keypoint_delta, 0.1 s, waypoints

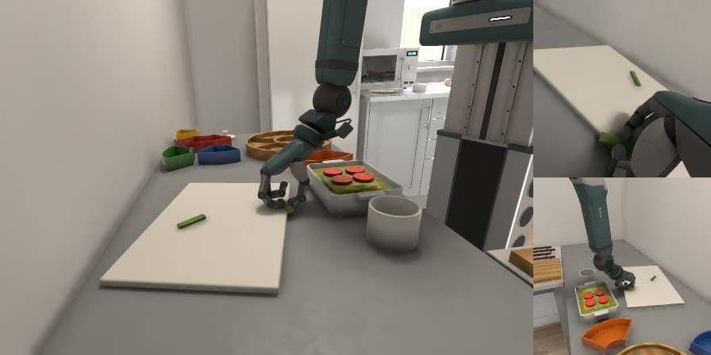R 23 275 542, 3 97 -25, -99 0 -13, 2, tips 17 33 106, 18 57 108, 6 43 71. Base. Camera 283, -2 36 93, 100 4 0

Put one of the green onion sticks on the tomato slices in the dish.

R501501501495499499504500500t500501499i500499500m500500500
